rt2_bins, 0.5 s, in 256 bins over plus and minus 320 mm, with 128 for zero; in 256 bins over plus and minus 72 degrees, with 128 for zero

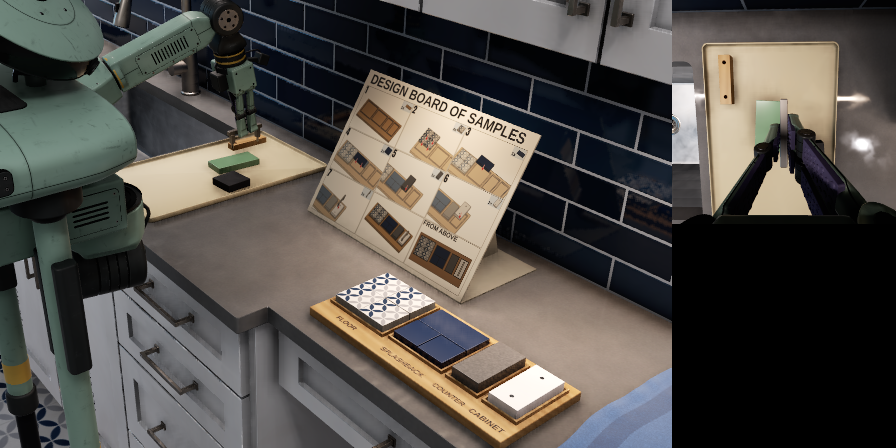R 696 304 1021, 20 2 -98, -1 -100 -2, 8. Base. Camera -259 -1144 1681, 57 68 -46, 77 -63 3

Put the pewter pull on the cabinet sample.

0 105 78 128 128 128 128 255 128 128 128
